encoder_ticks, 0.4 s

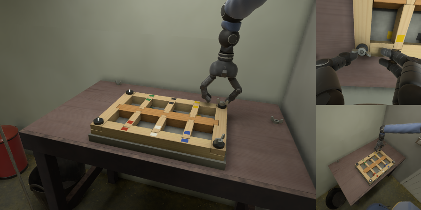R joints 80 71 -104 84 -67 -1 24, 671 -702 101, 0 0 -100, 18 98 0, 58, tips 0 -40 168, 15 41 170, -15 41 170. Torso joints 917. Base. Camera -218 -532 499, 89 10 -45, 12 -99 3
2960,2858,866,3008,1290,2036,2317,58,0,-40,168,15,41,170,-15,41,170,917,0,0,2048

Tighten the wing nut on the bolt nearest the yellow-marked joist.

2955,2886,864,3104,1293,1999,2208,61,0,-43,168,15,41,170,-15,41,170,917,0,0,2048
